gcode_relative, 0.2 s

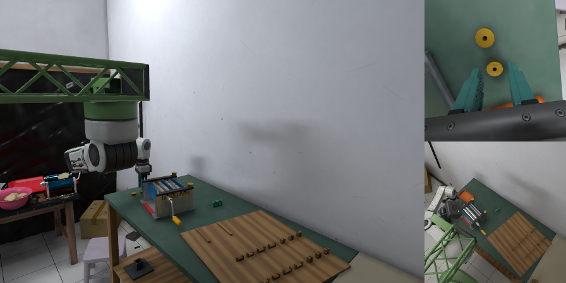R 682 427 42, 0 0 -100, 24 97 0, 38. Base. Camera -2 -701 569, 72 67 -21, 69 -73 4

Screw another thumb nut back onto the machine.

G91 G1 X0.4 Y-0.3 Z-11.6 A-0.2 B-0.1 C0.0 S37.8
